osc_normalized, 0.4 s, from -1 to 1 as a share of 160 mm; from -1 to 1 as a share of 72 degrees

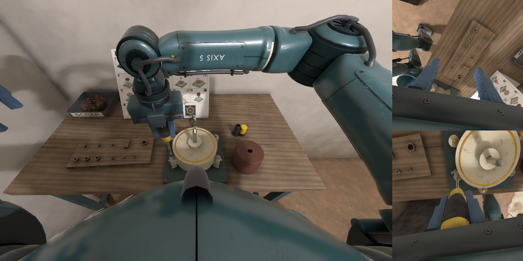R 344 86 194, 1 -1 -100, 16 -99 1, 29. L 311 390 298, 1 0 -100, 94 34 1, 62. Base. Head 0 50. Camera 106 0 492, 64 0 -77, 0 -100 0

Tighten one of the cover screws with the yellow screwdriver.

[0.000, -0.007, -0.028, 0.002, -0.003, 0.354, 0.99, 0.000, 0.000, 0.000, 0.000, 0.000, 0.000, -0.12, 0.000, 0.000, 0.000, 0.000, 0.000]
